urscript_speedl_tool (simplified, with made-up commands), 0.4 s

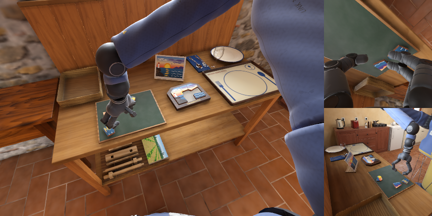R -200 557 439, -20 95 25, -63 7 -77, 48, tips 0 -36 159, 15 34 160, -15 35 160. Camera 627, 0 75 67, 100 0 0

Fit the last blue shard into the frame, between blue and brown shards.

speedl(in_tool([-0.028, 0.149, 0.056, -0.07, 0.67, 0.43]), a=5)
rq_move(174)
set_thumb([0.000, 0.000, 0.000])
set_index([0.000, 0.000, 0.000])
set_middle([0.000, 0.000, 0.000])
